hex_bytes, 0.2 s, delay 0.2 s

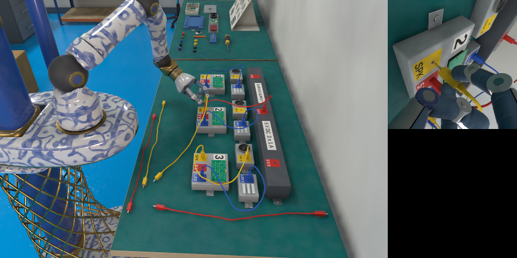R 30 710 1118, 70 54 -47, 45 -84 -31, 18, tips 0 28 101, 14 0 145, -9 -1 143. Base. Camera 780, -1 61 80, 100 2 0

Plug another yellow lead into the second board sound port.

8007A3838800800800FAD800800800800800800800800800800800800
